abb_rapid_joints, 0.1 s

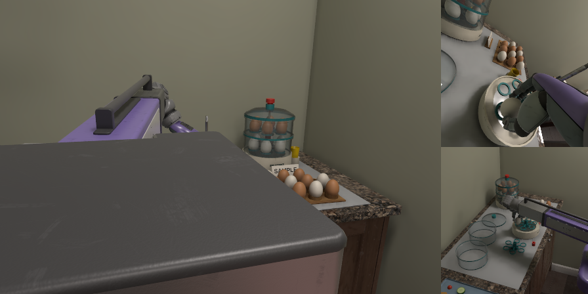R joints 13 93 152 -37 -99 98, 632 -251 114, 0 0 -100, -43 -90 0, 36, tips 15 18 122, 23 69 123, 6 69 123, -8 30 66, -17 31 59. Torso joints 698. Base. Camera -322 -40 440, 92 -29 -27, -29 -96 3
MoveAbsJ [13.2,92.7,151.7,-36.6,-99.2,98.4], vmax, fine, tool0;
g_MoveTo 36.2;
Set_thumb [15.1,18.1,121.8];
Set_index [23.5,69.3,123.3];
Set_middle [6.0,69.2,123.0];
Set_ring [-8.3,29.5,66.5];
Set_little [-17.4,30.9,59.1];
Set_torso [698.2];
Set_base [0.0,0.0,0.0];

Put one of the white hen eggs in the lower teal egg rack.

MoveAbsJ [13.2,91.8,152.5,-36.9,-98.9,98.5], vmax, fine, tool0;
g_MoveTo 20.8;
Set_thumb [16.0,24.5,120.7];
Set_index [22.9,65.2,122.8];
Set_middle [6.0,66.2,122.0];
Set_ring [-8.7,29.7,65.1];
Set_little [-16.7,30.9,60.3];
